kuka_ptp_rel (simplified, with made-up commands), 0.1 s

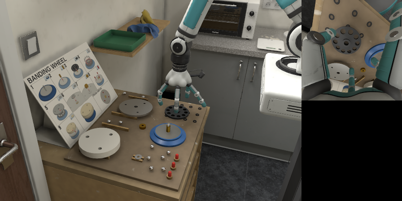R joints 7 36 124 0 20 -74, 474 -49 937, 0 0 -100, 40 92 0, 123, tips 0 -71 147, 111 -36 130, 41 56 147, -40 55 147, -111 -36 131. Torso joints 823. Base. Camera 231 990 1562, 28 -81 -51, -94 -34 2

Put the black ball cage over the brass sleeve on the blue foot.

PTP_REL {A1 0.80, A2 0.82, A3 -0.26, A4 0.58, A5 -0.73, A6 0.06}
GRIP(109.6)
SET_thumb({thumb_x 0.0, thumb_y 5.4, thumb_z 0.6})
SET_index({index_x -2.7, index_y 1.5, index_z 3.0})
SET_middle({middle_x -2.8, middle_y -4.0, middle_z 0.0})
SET_ring({ring_x 2.6, ring_y -3.5, ring_z 0.1})
SET_little({little_x 2.8, little_y 1.0, little_z 3.7})
